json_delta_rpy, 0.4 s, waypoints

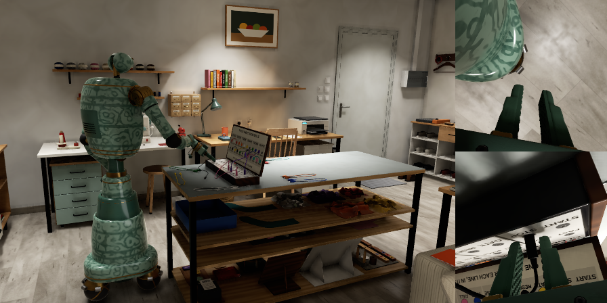R 505 -387 865, 56 -55 -62, 70 71 0, 21. L 106 260 554, -19 0 -98, -1 100 0, 20. Base. Camera -1311 -1936 1404, 77 60 -20, 62 -79 1

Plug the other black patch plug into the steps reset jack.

{"right": {"position": {"x": -30.5, "y": 23.1, "z": 50.4}, "rotation": {"roll": 7.2, "pitch": 8.5, "yaw": 8.0}, "grip": 0.22}, "left": {"position": {"x": -0.1, "y": 0.0, "z": -0.1}}}
